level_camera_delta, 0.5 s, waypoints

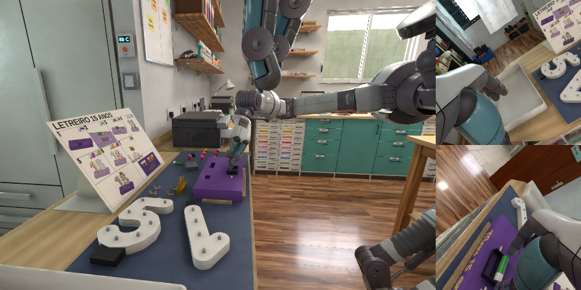R 48 262 708, -35 94 0, -11 -4 -99, 33, tips 21 21 153, 22 94 155, 9 56 86. L 107 -15 158, 0 100 0, 99 0 -13, 119, tips 21 14 152, 30 -130 154, 6 -130 154. Base. Camera 354, 0 27 96, 100 0 0

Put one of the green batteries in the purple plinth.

R499494502500500500496t500504500i500496500m500499507 L500500500 B500500500
